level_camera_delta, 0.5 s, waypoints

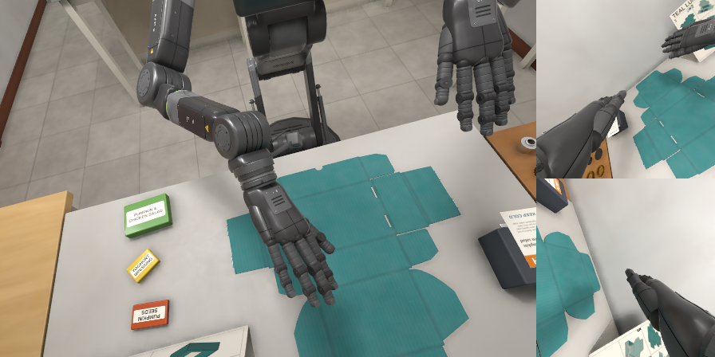R -31 474 101, -14 84 -52, 66 -31 -68, 27, tips 55 104 74, 26 140 101, 5 153 102, -18 145 97, -39 120 89. L 238 358 345, 0 100 0, -18 0 98, 28, tips 56 -104 75, 26 -140 101, 5 -153 102, -18 -145 97, -39 -120 89. Base. Camera 1467, -11 87 48, 99 12 0

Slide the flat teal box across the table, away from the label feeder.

R480576542561531487501t501500500i501502497m500500500r500499501l500502497 L500500500500500500501t500500500i500497497m500500500r500500500l500498497 B500500500
